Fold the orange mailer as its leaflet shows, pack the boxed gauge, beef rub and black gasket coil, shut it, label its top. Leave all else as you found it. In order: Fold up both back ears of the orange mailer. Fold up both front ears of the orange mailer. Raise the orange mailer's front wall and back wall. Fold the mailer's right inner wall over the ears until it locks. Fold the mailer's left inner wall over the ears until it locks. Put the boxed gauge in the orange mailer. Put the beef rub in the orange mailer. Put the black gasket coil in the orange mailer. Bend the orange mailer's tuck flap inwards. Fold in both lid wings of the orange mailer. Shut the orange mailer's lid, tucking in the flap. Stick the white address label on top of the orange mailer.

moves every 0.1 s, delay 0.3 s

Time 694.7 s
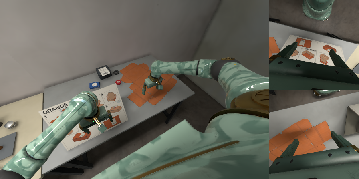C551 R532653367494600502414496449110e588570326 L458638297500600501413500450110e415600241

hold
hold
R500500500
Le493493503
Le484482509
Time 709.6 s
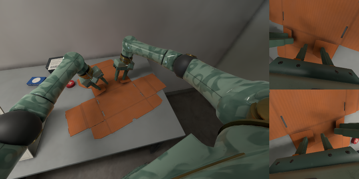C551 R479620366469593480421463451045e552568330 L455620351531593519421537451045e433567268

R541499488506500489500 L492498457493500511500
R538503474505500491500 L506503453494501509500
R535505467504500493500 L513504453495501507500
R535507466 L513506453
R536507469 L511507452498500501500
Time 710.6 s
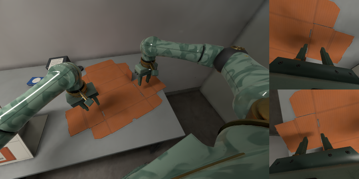C551 R517617351492600496416492447045e586559328 L452617311507600506415509447045e406574252

R535507473 L508506455
R522504482 L505504470
hold
hold
hold
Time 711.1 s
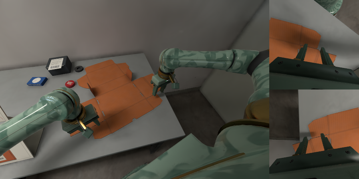C551 R536621337492600496416491447045e606555317 L456621288508600506415509448045e397577240

R500510499 L500510499e504511496
R499520498 L500520498
R498521498 L502521499
R496514497 L504514502
R493508495 L508508504
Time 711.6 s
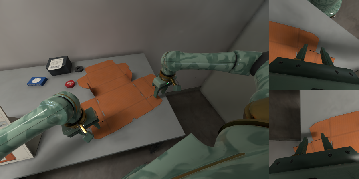C551 R537624336492600495416491447045e608555315 L456624286508600505415509447045e397578239

R490503494 L510504505
R489502494 L511503506
R491501495 L510502506
R494498497499500503500 L507499505
R494495497497500505500 L507496505503500495500
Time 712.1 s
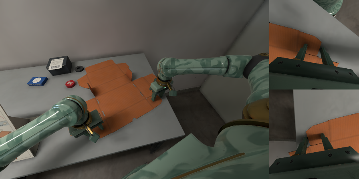C551 R534629335494600496416493447045e605559317 L459629288506600504415508447046e400582239

R494490496494500509500 L507490504506500490500
R493485494491499514500 L507484502509500485500
R492481493490499517500 L507480502510500483500
R491480492490500517500 L509479503510500483500e493513475
R488480491491500514500 L512480505509500486500
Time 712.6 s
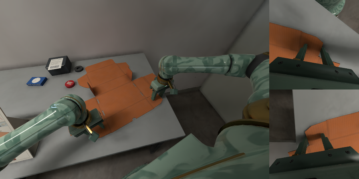C551 R534626335488599493416486448046e606558316 L459626289512599508416514448047e400582238

R484482489492500511500 L515482507507500489500
R480485486494500508500 L520484510504500492500
R475489483 L525487514
R469494479 L532492518
R464501476 L537500521
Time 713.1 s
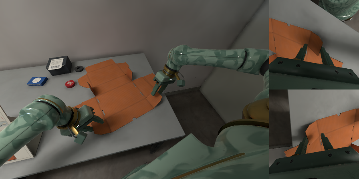C551 R531615333468593481421463451045e612553313 L462616291531593521421537451046e396585230

R461513474 L540513523e532516522
R463525475 L539526522
R472538480 L532539518
R480538487 L522547512
R487520491 L513524506
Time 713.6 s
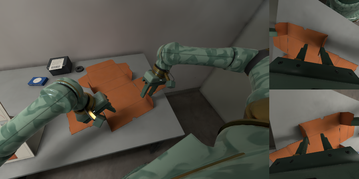C551 R514610324466592480422461451043e605556319 L477609301534592522422540452043e404582246

R495511494 L506513500
R498509498 L502510500
R500505500500500500500
R505488503502500497500 L495489497498500503500
R513472508504500493500 L487473493496500507500
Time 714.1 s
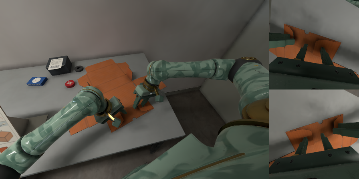C551 R507623318466591479422460452044e597565321 L486623305534591521422540452045e415591246

R525470516507500490500 L475470485494500510500
R533479519508500488500 L466477480493501512500e477468507
R527490513505500491500 L471484486497507510500
R517496505503500495500 L482486495501514505500
R511499501502500497500 L489488500502518503500
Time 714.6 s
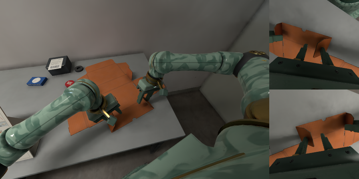C551 R515615322475596486419472449045e599560321 L478615300524596515419529450045e410582249

R510500499501500497500 L492490503503519503500
R510500498501500497500 L494492506504519502500
R509501496 L497495509504518502500
R507501495501500498500 L500497512504518502500e509505504
R507501494501500498500 L503499514504518502500
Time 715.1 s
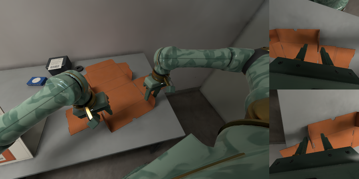C551 R523613324484598490416481448045e603556319 L470608299519597512406522475045e405575250

R506501493 L505500515504518501500
R505502492501500499500 L505500516505518501500
R505502492501500498500 L505501516505518501500
R505502492 L505501516505518502500
R505501492501499499500 L506501516505518502500
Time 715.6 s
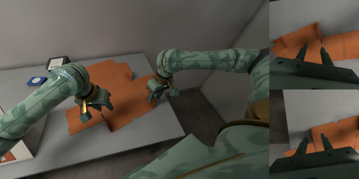C551 R527614322487599492416484448045e605555318 L471607306521597513402520509045e409577252

R505501492501500499500 L507501516505518502540e517506507
R505502492501500498500 L509503520505518501540
R505502493501500498460 L513506523505518501534
R505503493501500499460 L516509526506518501500
R504505494500500499460 L518510527507518501500
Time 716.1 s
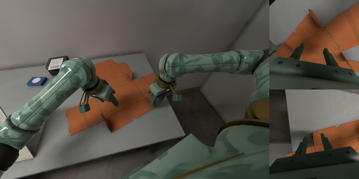C551 R529615318489599494416487448045e607554317 L474608315522597513410514542082e416579256

R502507496 L519510527507518502500
R501508498 L519510527506517502500
R501508498500500500477 L519511527506517501500
R501508498 L518513525506517501500
R500508499 L513524519505513501500
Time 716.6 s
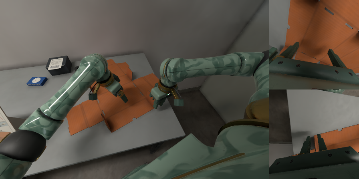C551 R531617315491599494416490448008e607555316 L483613329524596515430507571100e430580261

R500508500 L509533512504507500500
R499505500 L504525505
hold
L500500500501500500500
L500500500
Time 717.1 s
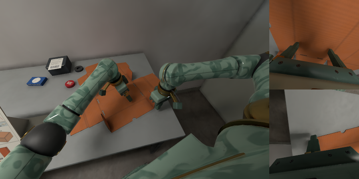C551 R531622315491599494416490447000e607556315 L490625339527595515447501585100e444579265

hold
L500500500
R501500501 L501503501
R501500503 L502507503
R497499507 L501511502
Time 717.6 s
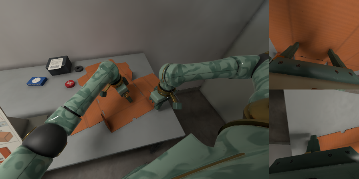C551 R531622315491599494416490448000e607557316 L490626339526595516447500585100e444580265

R494496511 L500513501
R493490512497500498500 L500514500
R494483511494500496500
R492478515492500495500
R489477520493500496500
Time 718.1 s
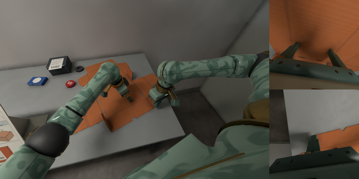C551 R530621318492599494415490448000e606557317 L490628341527595517447499585100e446580266

R486480526496500498500
R483484531499500499500
R481491534
R480498536
R480506535
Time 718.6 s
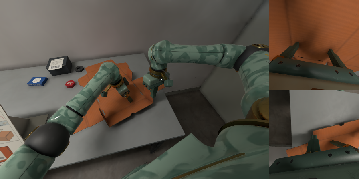C551 R525610326498598482415489449000e597555324 L490627341526595517447499585100e446580266

R481509533
R482495532503500501500
R482479532505500503500
R477482539508500505500
R472495548510500506500
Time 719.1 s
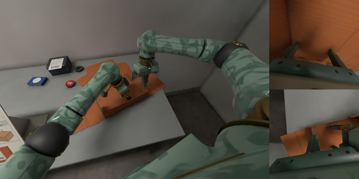C551 R515609343499598482415490449000e585556330 L490627341526595517447499585100e446580266

R469503552510501506500
R469504552510501507500
R469504552511501507500
R470506551512501506500
R471512549511501506500
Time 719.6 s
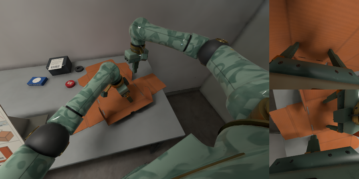C551 R501603365489599497415489448000e572555334 L490627341526595517447499585100e446580266

R474521543510501506500
R485537526507500504500
R496547509
R505534496
R508512489
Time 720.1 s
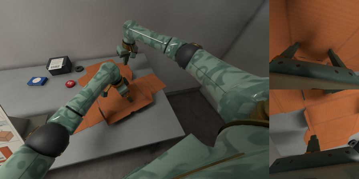C551 R486610389479597514416489447000e553560334 L490627341526595517447499585100e446580266

R508492489503501502500e526498501
R507486489504501503500e528495501
R509482487505500503500
R511480484505500503500
R515481478
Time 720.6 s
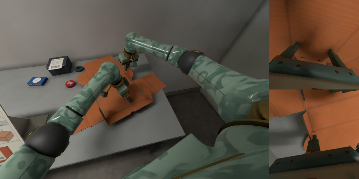C551 R488618386477596519416490447000e557565333 L491627341526595517447499585100e446580266

R518483474500500501500
R520490470
R520497469
R520506469
R518512472 L499510499499501500475
